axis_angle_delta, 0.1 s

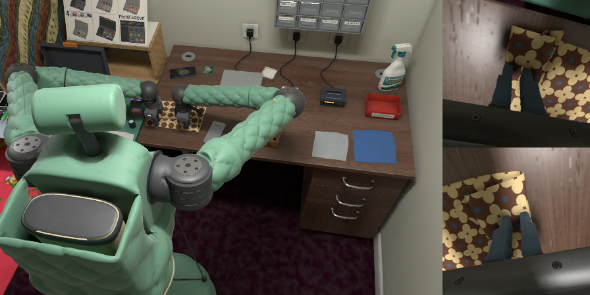R 667 -36 188, 0 0 -100, -100 0 0, 12. L 667 115 189, 0 0 -100, 100 0 0, 12. Base. Camera -483 -491 1673, 57 15 -81, 19 -98 -5

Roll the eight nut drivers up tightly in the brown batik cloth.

right position: 0.2 0.0 -0.1
left position: 0.2 0.0 0.0; rotation: 0.52 0.85 -0.11 0.1; gripper: 1.2
base: 0.0 0.0 0.0
